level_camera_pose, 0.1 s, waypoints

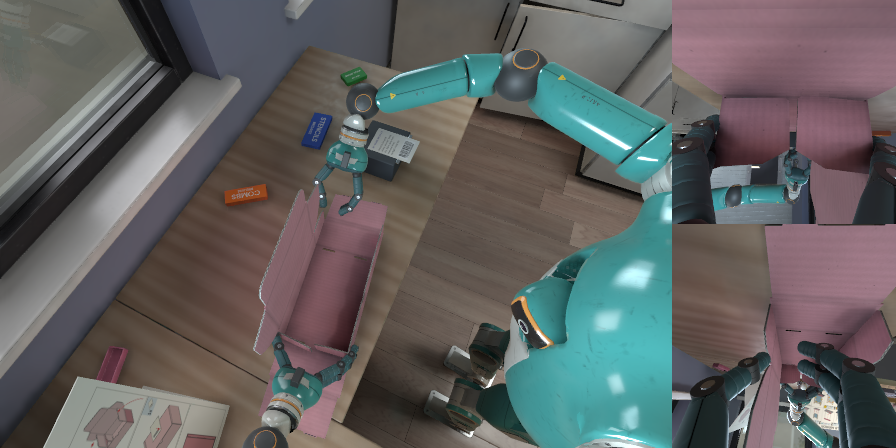R -36 730 439, -29 75 -59, 95 15 -28, 29, tips 0 -24 145, 12 23 147, -12 23 147. L -69 780 142, 29 53 79, -94 -1 34, 126, tips 0 92 134, 12 -74 146, -12 -73 146. Base. Camera 824, -4 88 47, 100 4 0
R491683360471575441595515472029t500500500i500500500m500500500 L483695285529553579406499534126t500500500i500500500m500500500 B500500500

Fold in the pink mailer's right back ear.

R484691355472577443595514472030 L483696285528554580406499534126t500480510i500529507m500522506
